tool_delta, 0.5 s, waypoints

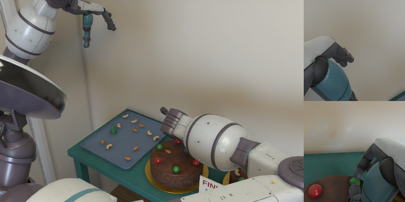R 157 802 963, -5 96 26, 94 -5 34, 5, tips 24 39 133, 27 74 136, 9 55 81. L -217 437 1245, 13 98 18, -63 22 -74, 119, tips 22 14 152, 30 -130 154, 6 -130 154. Camera 1726, -1 52 86, 100 2 0

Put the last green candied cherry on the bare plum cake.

R500500500500500500508t500494500i499506500m500500501 L500500500
